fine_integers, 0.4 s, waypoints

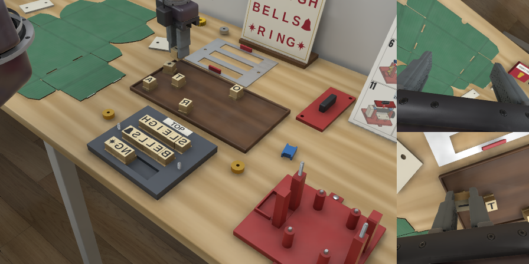R 567 -242 862, 0 0 -100, -52 -85 0, 23. L 459 199 1052, 0 0 -100, 0 100 0, 94. Base. Camera -277 -563 1396, 71 23 -66, 30 -95 -1
56658,-24212,86235,30224,-8466,30,2293,45912,19871,105172,-1,-31385,-13,9400,0,0,0

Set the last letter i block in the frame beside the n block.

46140,-25488,87105,25317,-18541,-45,0,45871,19870,105201,-1,-31406,-35,9400,-6,-3,2
